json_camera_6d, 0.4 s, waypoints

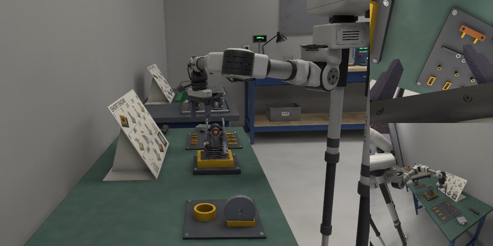R 66 -22 1447, 4 97 23, -56 -17 81, 88. Base. Camera 1290, -4 -97 -23
{"arm": {"position": [0.066, -0.022, 1.447], "rotation": [-0.828, 0.167, -0.535, -0.559, -0.170, 0.812], "gripper": 0.088}, "base": [0.000, 0.000, 0.000]}

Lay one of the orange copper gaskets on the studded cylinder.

{"arm": {"position": [0.040, 0.019, 1.536], "rotation": [-0.998, 0.045, -0.037, -0.046, -0.241, 0.969], "gripper": 0.088}, "base": [0.000, 0.000, 0.000]}
